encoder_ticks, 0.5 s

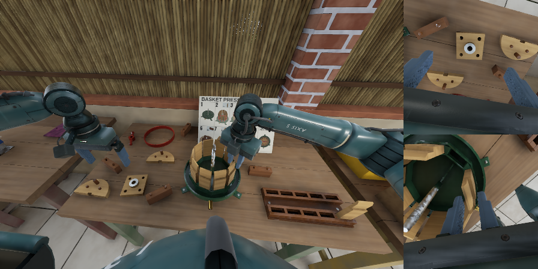R joints 81 29 -80 106 -96 97 113, 420 -77 200, 0 1 -100, -60 -80 -1, 22. L joints 114 77 -110 123 96 -90 45, 359 329 235, 0 0 -100, 0 100 0, 110. Torso joints 437. Base. Camera 114 9 574, 76 7 -64, 9 -100 0
2965,2379,1142,3254,952,3157,3332,22,3345,2926,797,3448,3143,1023,2560,110,437,0,0,2048

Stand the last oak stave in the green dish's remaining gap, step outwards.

2950,2613,1188,3377,987,3167,3387,30,3345,2926,797,3449,3143,1023,2560,110,437,0,0,2048
